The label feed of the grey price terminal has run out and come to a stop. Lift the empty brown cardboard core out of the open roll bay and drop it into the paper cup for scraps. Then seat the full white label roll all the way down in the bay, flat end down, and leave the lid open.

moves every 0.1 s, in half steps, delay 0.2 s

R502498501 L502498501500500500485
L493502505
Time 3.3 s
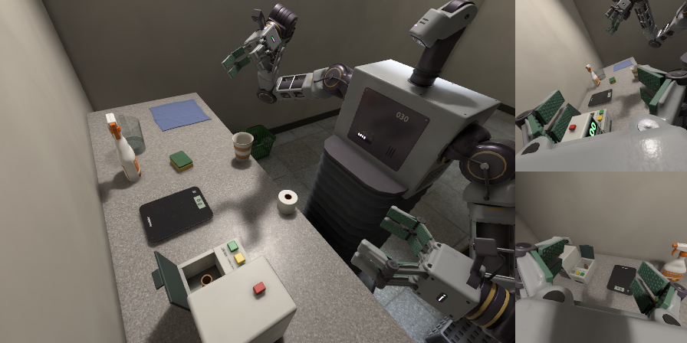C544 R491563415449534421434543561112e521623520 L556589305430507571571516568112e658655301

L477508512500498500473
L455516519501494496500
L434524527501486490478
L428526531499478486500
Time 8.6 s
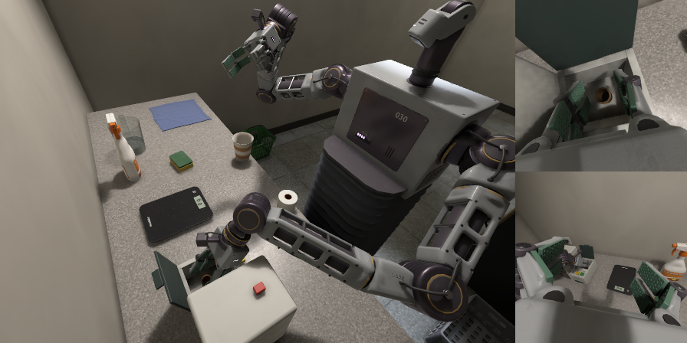C544 R491563415449534421434543561112e521623520 L475656311451582469447500585052e598627298

L504496501500500500469
hold
L504496498
hold
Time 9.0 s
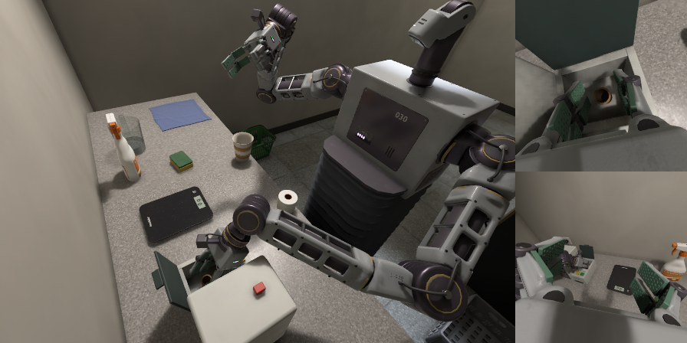C544 R491563415449534421434543561112e521623520 L475656311451582469447500585051e598627298

hold
hold
L503496500502500501492
hold
L503498500500500500500
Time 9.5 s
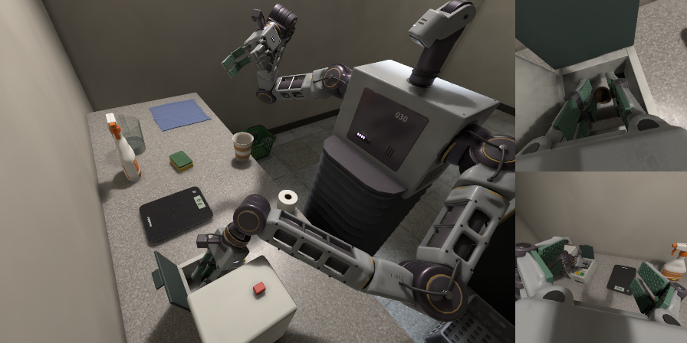C544 R491563415449534421434543561112e521623520 L475656311452582469447500585027e598627298

hold
hold
hold
hold
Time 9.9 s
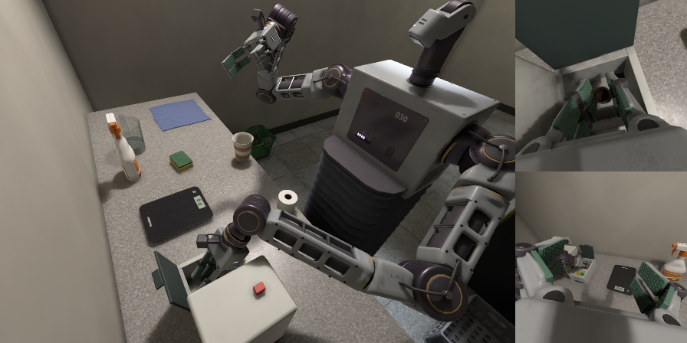C544 R491563415449534421434543561112e521623520 L475656311451582470447500585027e598627298

L503478500
L503458500
L504440498
L504432501
L504428511
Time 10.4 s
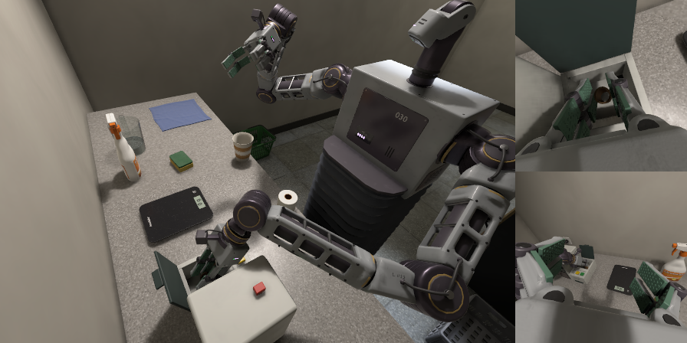C544 R491563415449534421434543561112e521623520 L475651311451582470447500585027e598625297

L505430525
L508438552500502500500
L511444576502504501500
L512452593503506503500
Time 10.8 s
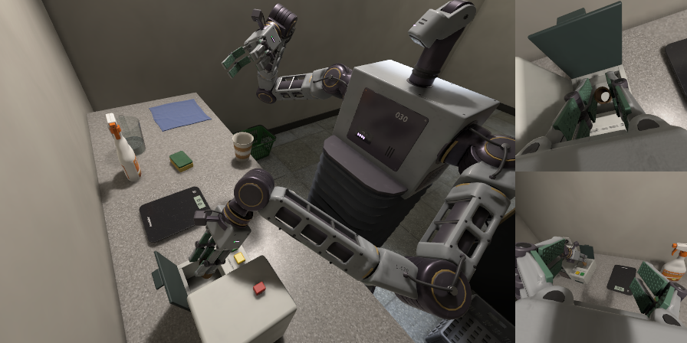C544 R491563415449534421434543561112e521623520 L476636315451582470447500585027e595620297

L513460598506510502500
L514472602507514504500
L514478602509518505500
L514484602509520505500e482516530
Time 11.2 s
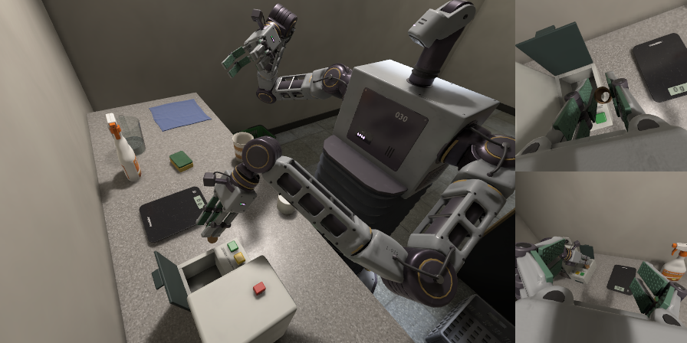C544 R491563415449534421434543561112e521623520 L478628332449582474452497587027e589618301

L515488605509520505500
L516492607509520508500
L516494607509520508500
L516496607510520506500
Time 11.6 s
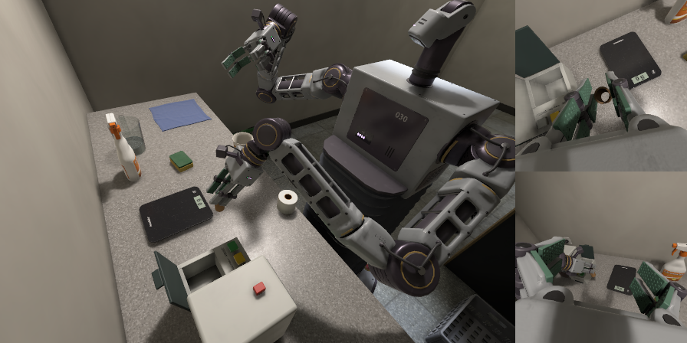C544 R491563415449534421434543561112e521623520 L480625358442581488466489594027e585620307

L515498605510520506500
L517500605510520506500
L517500605510520506500
L517500605510520506500
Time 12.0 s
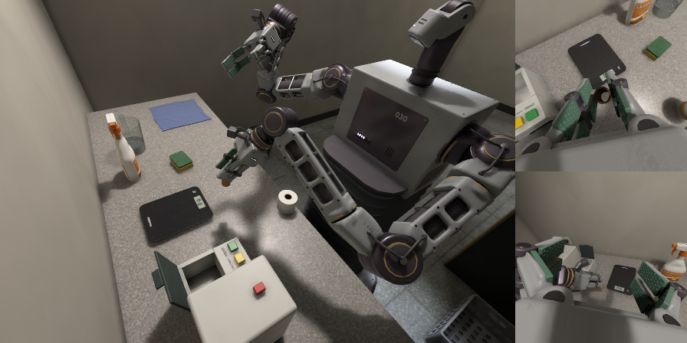C544 R491563415449534421434543561112e521623520 L483625379438578501479482596027e582623313

L517500605509520508500
L519500606509520508500
L519498606510520506500e486516549
L519496604510520506500
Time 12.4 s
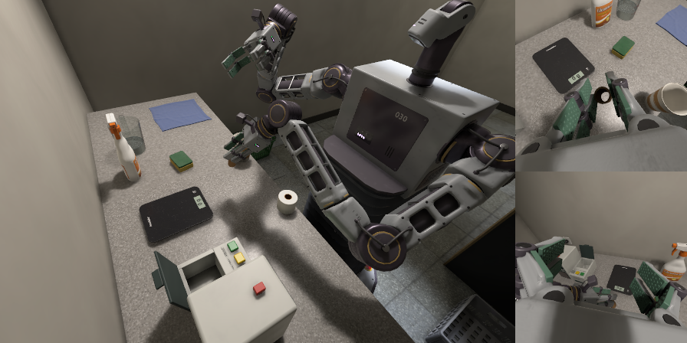C544 R491563415449534421434543561112e521622520 L486626405435574517496474597027e579626321

L519494604510518506500
L519494604508516507500
L519496604506514505500e474476539
L518496595505510504500e470458532
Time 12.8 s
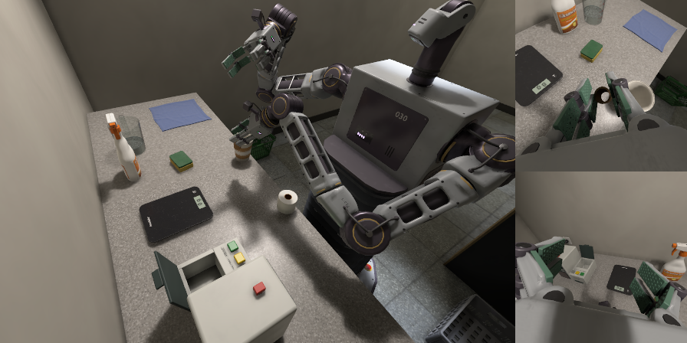C544 R491563415449534421434543561112e521622520 L489625428436570531511468594027e576629332

L516498583503506503500e471452528
L511502560e477454517
L508504536503502500500e483460507
L505500515e492476501
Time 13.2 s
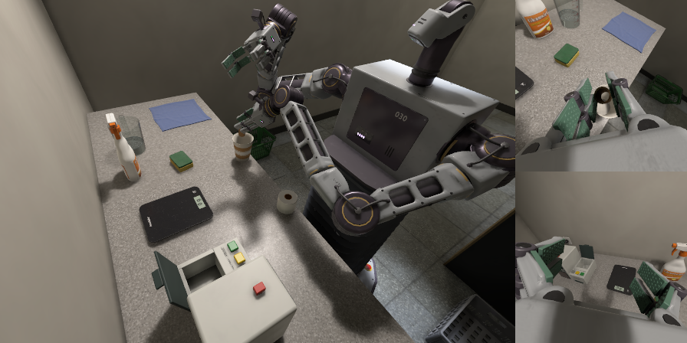C544 R491563415449534421434543561112e521622521 L492626448436567537518466592027e570621340

hold
hold
hold
L503510500
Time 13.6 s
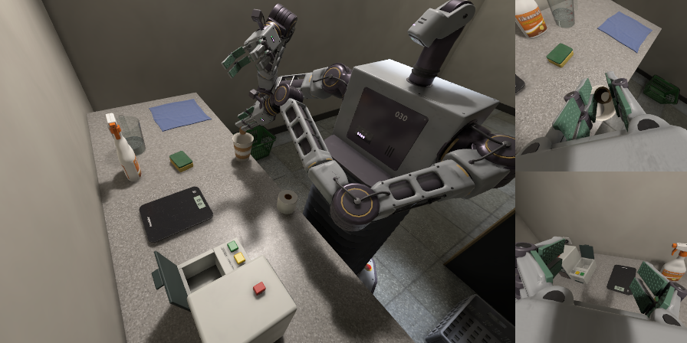C544 R491563415449534421434543561112e521622521 L493626452436567538518465592027e568616341

L503522500
L504534498
L504538498
L504534498
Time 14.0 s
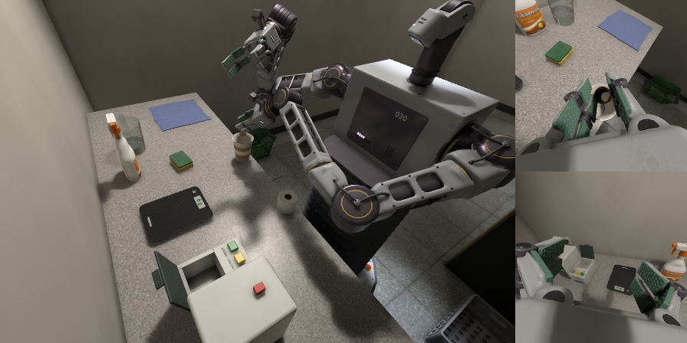C544 R491563415449534421434543561112e521622520 L493630452436567538518465592027e568617340

L504522498500500500515
L504510498
hold
hold
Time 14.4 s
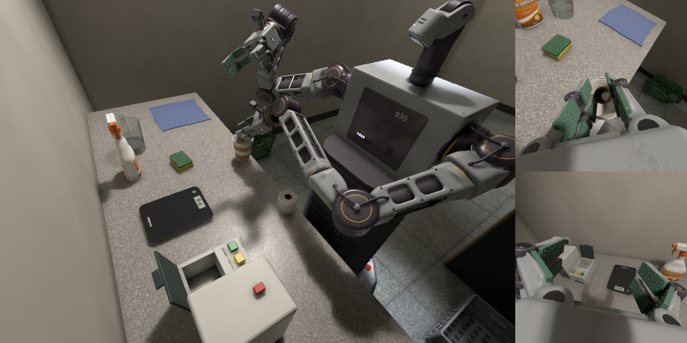C544 R491563415449534421434543561112e521622521 L493636451436567538518465592027e570620340

hold
hold
hold
hold
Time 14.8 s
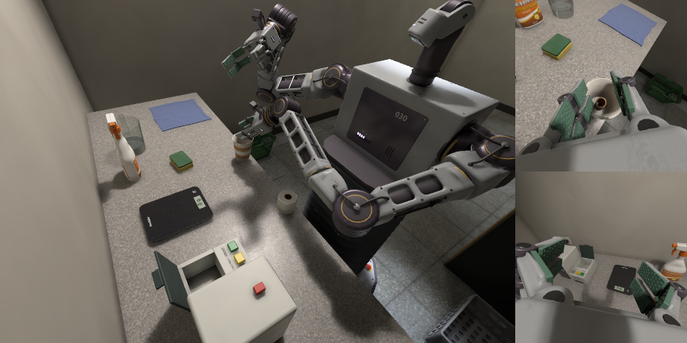C544 R491563415449534421434543561112e521622521 L493637451436567538518465592042e570621340

hold
hold
L515494486
L528490468498500499513
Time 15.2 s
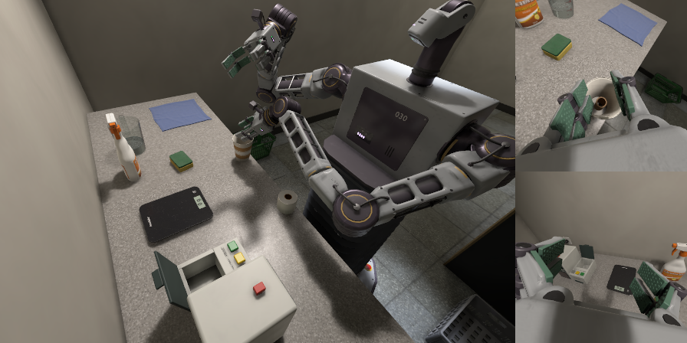C544 R491563415449534421434543561112e521622521 L493637451436567538518465592042e570621340

L544492446496496499500
L557496431491494498527
L565502422485490495500
L568504416482488493516
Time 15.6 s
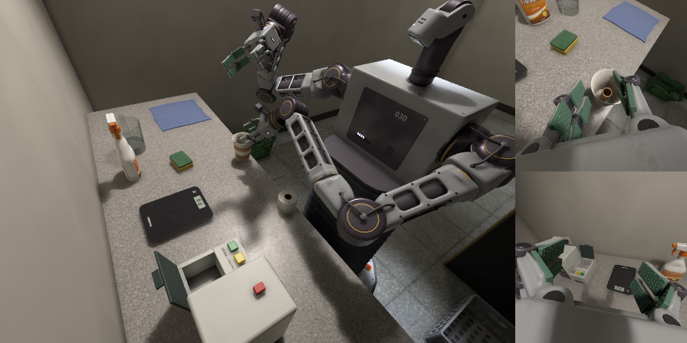C544 R491563415449534421434543561112e521622520 L499636443436568536516467593059e572621333

L569508414482488493500
L568510413480486493519
L568512413480486493500
L568512413481486491500
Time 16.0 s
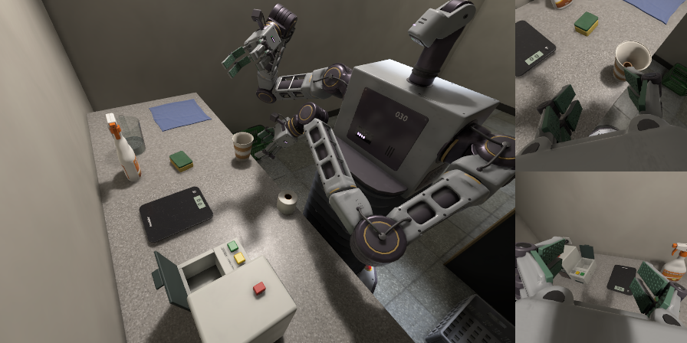C544 R491563415449534421434543561112e521623520 L514638425436574522507477597085e577621320

L566514412481486491500
L566514412480486493500e529482448
L566516415482488493500e529458443
L561516421487490494500e534460442
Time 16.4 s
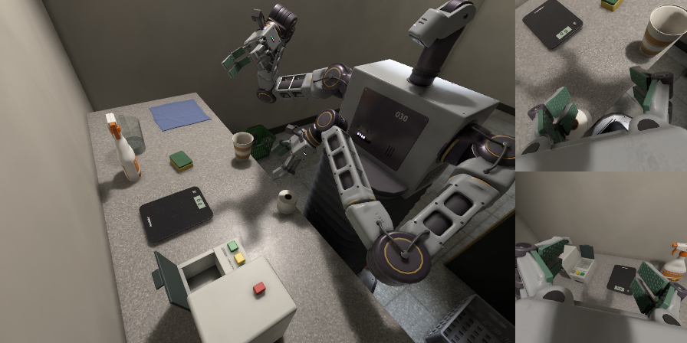C544 R491563415449534421434543561112e521623520 L527641406439579505497491600096e583620309

L548514433491494495500e538480453
L535512451494496498500
L521508473
L509504489
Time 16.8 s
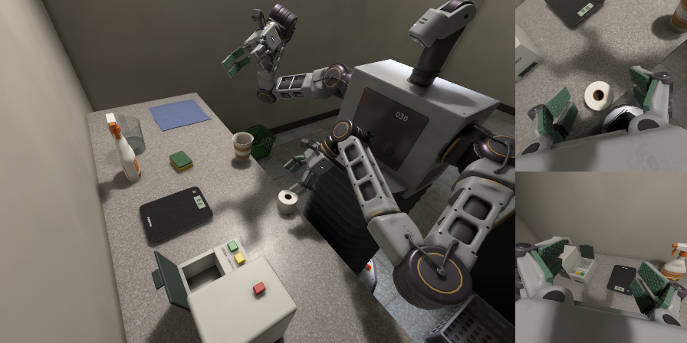C544 R491563415449534421434543561112e521623520 L539644391441581495491499600096e591613297

hold
hold
L504498498
hold
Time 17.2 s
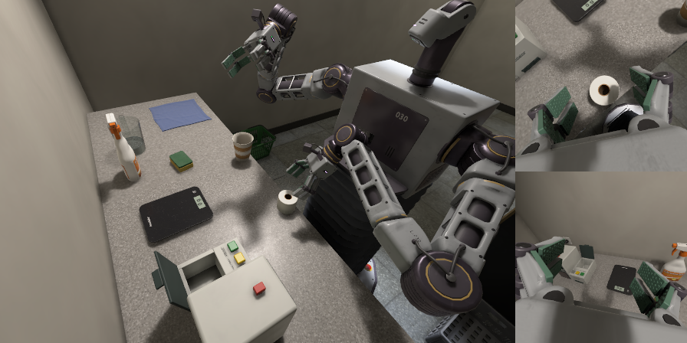C544 R491563415449534421434543561112e521623520 L540646388441581494490500600096e594613294

hold
hold
L498508499500500494500
L491520498501500487500
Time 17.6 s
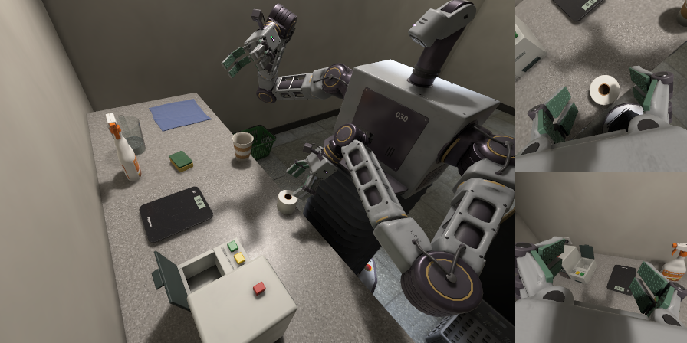C544 R491563415449534421434543561112e521623520 L540646388441581494490500600096e594613294

L486530498503500479500
L486534498504500474500
L486534498504500474500
L489530498503500479500
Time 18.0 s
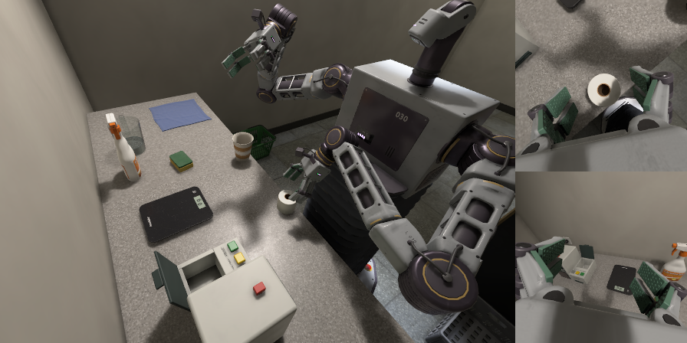C544 R491563415449534421434543561112e521623520 L537651388451587495490500600096e594615295

L489528498
L489524498500500497500
L494514498
hold
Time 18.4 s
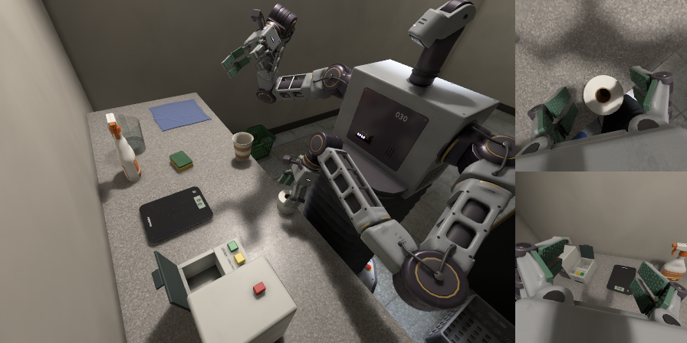C544 R491563415449534421434543561112e521623520 L534658388463593496490500600096e593617297

hold
L503498500502500501463
hold
L503498500500500500500
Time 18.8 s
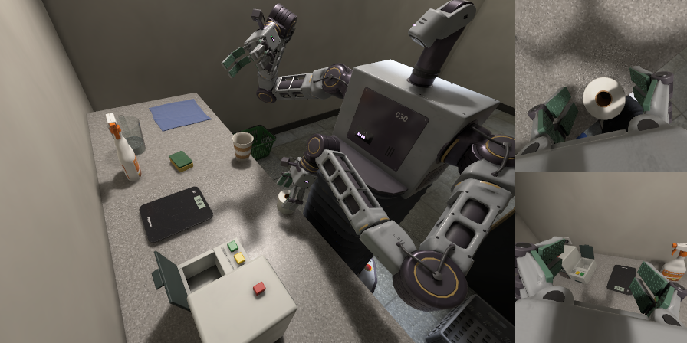C544 R491563415449534421434543561112e521623520 L533660387463593496490500600096e593618297

hold
hold
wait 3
L503480497
L500460494
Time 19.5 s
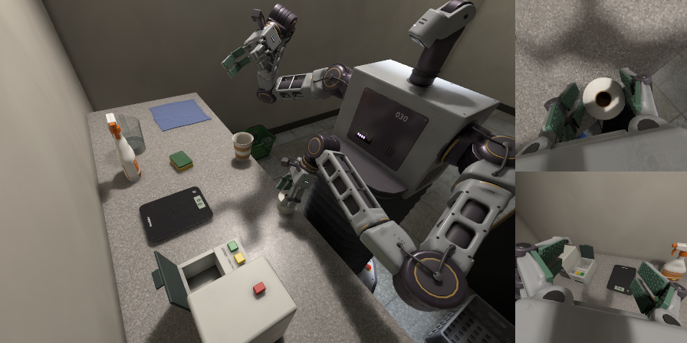C544 R491563415449534421434543561112e521623520 L533660387463593496490500600069e593618297

L489440480500498503500
L476428463502496507500
L462430446504492514500
L453436432501488520500
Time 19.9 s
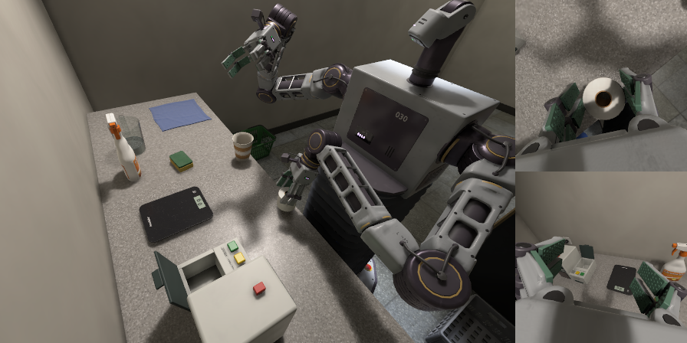C544 R491563415449534421434543561112e521623520 L532653386462593496490500599069e593615296

L448444426502486523500
L446450424502484523500
L443456422502484523500
L445460420500484518500
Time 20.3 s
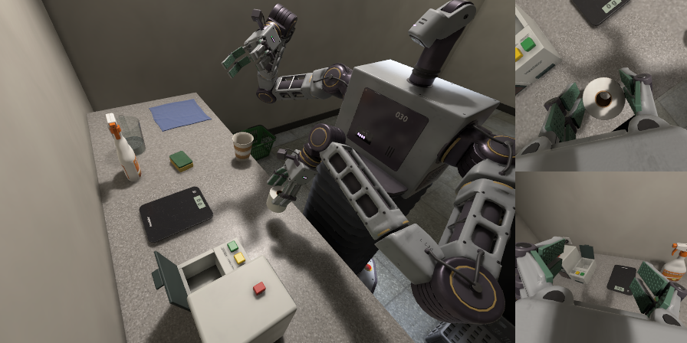C544 R491563415449534421434543561112e521623520 L522639372451587495482496598069e599610289

L443464419499484513500
L443468419499484507500e509480489
L443474416498484499500
L443478416499484492500
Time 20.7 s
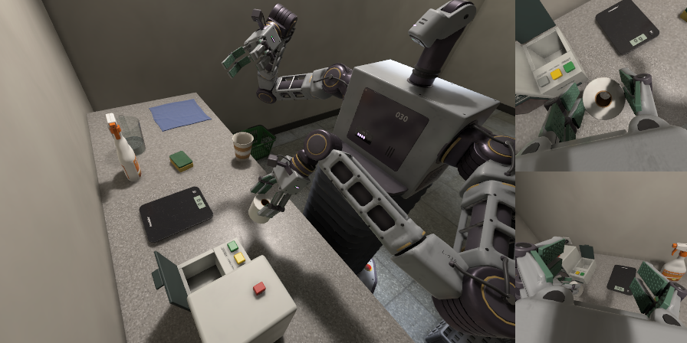C544 R491563415449534421434543561112e521623520 L509631355442580489471493596069e604607285

L442486418503484484500
L442490418503484481500
L443496419503486481500
L445504423503486481500
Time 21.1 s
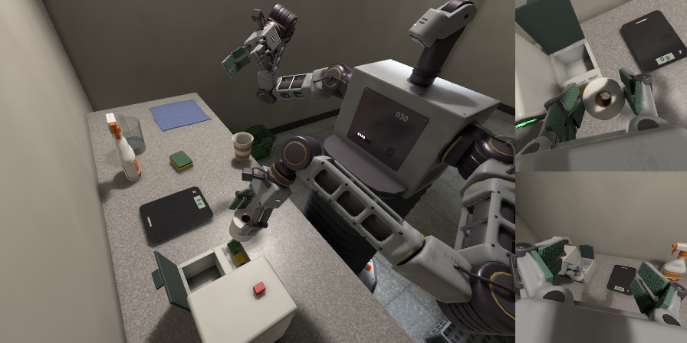C544 R491563415449534421434543561112e521623520 L496628337449584482460494591069e602603285

L445512426503488484500
L447518430503490487500
L456518444501494493500
L467516461500498497500
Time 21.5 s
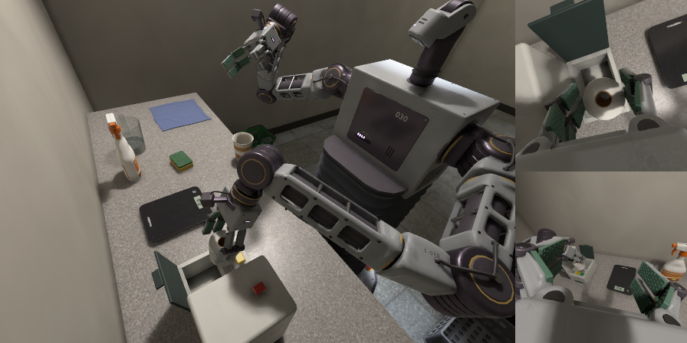C544 R491563415449534421434543561112e521623520 L483629320464591481450499587069e594599291

L483510480
L495504493
hold
hold
